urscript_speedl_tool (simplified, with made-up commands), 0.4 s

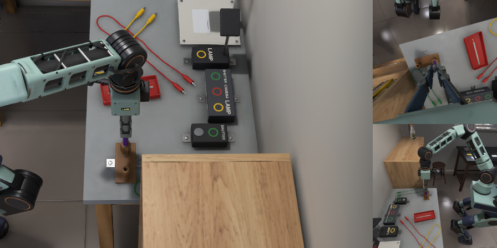R -42 1238 748, 0 100 0, -6 0 100, 13. Camera 1356, 7 85 52, 100 -8 0

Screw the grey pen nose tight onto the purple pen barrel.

speedl(in_tool([-0.002, -0.001, 0.000, 0.00, -0.01, 2.00]), a=5)
rq_move(255)
